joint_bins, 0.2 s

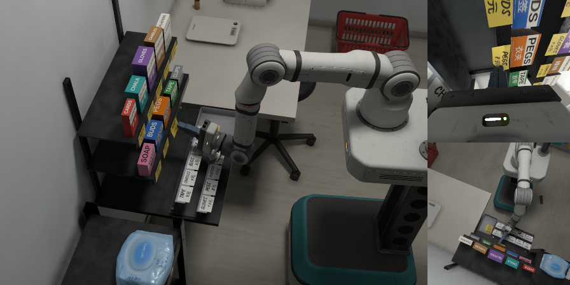R joints -12 73 105 29 -96 89, 705 29 138, 95 -29 14, -14 4 99, 0. Torso joints 585. Camera 487 1201 1446, 6 -65 -76, -100 -9 0

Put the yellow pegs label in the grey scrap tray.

127 128 129 129 127 129 1 128
